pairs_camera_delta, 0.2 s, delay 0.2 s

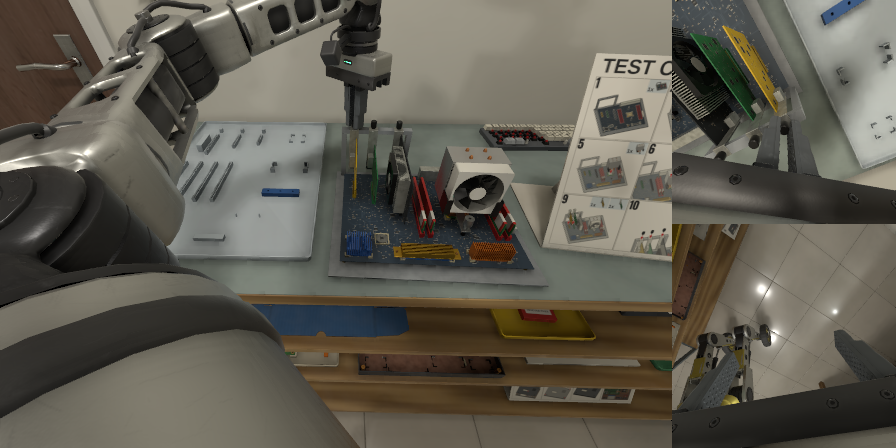R 515 211 -68, 0 71 70, 69 51 -52, 110. L 37 -204 547, 0 71 70, -71 -50 50, 10. Base. Head 46 45. Camera 374, 0 -71 -70

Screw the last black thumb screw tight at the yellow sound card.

R: position x=+0 y=+0 z=+0 | L: position x=+0 y=+0 z=+0 rotation rx=+0.0 ry=+0.7 rz=+0.6 grip=+15 | base forward=+0 left=+0 turn_left=+0.0 | head pan=-0.1 tilt=+0.0
